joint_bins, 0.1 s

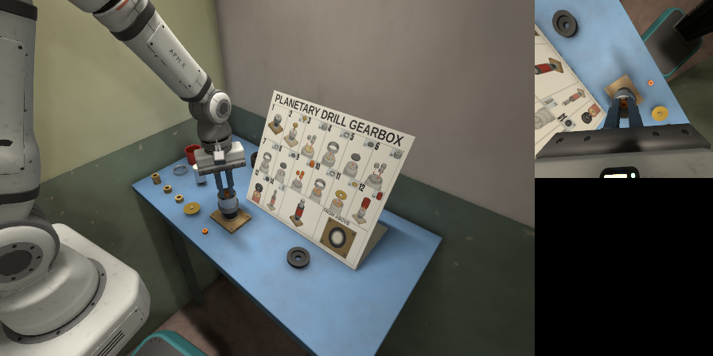R joints 12 20 128 -9 34 -53, 437 -102 113, -6 -8 -99, -75 66 -1, 13. Torso joints 518. Base. Camera 35 -482 593, 66 42 -63, 51 -86 -3

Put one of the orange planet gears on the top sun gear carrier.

128 128 128 128 128 128 55 128 128 128 128
